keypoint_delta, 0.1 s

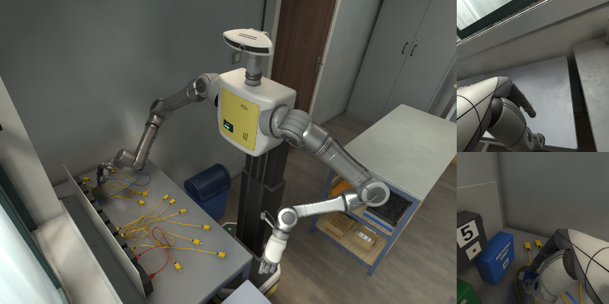R -633 1061 1085, -35 87 -36, -71 0 70, 4, tips 16 36 134, 18 64 135, 7 49 68, -11 46 60. L 180 1028 612, -17 98 5, 30 0 95, 18, tips 15 -27 135, 16 -75 136, 7 -47 80, -11 -43 72. Base. Camera 1146, 3 61 79, 100 -4 0

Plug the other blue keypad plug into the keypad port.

R469520504490500509498500504t504531487i505468484m500500500r500500500 L500500500498500496501500504t500500500i500500500m500500500r500500500 B500500500
